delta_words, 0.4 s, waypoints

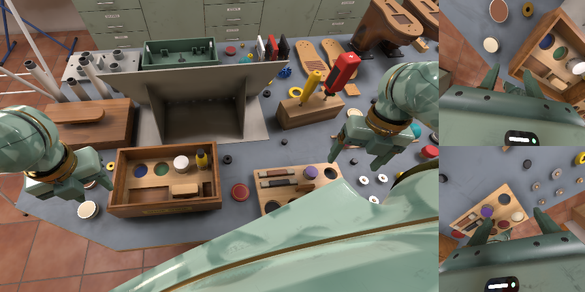R 324 458 226, 0 98 -18, 97 -5 -24, 88. L -274 448 149, 0 100 -2, 90 1 43, 51. Base. Head -25 60. Camera 570, 0 86 51, 100 0 0

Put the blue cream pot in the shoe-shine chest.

R right 102 up 4 away 3 tipaway 3 cw 12 tipright 2 close 9 L right 0 tipaway 0 B500500500
